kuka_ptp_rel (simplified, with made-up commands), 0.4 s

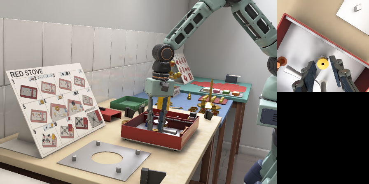R joints -20 40 15 101 -15 40 -94, 459 269 891, 0 1 -100, 68 74 1, 35. Torso joints 384. Base. Camera 110 1331 1236, 37 -91 -19, -92 -39 8

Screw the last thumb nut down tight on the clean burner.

PTP_REL {A1 8.01, A2 3.60, A3 11.08, A4 -0.06, A5 -12.98, A6 1.24, A7 -37.81}
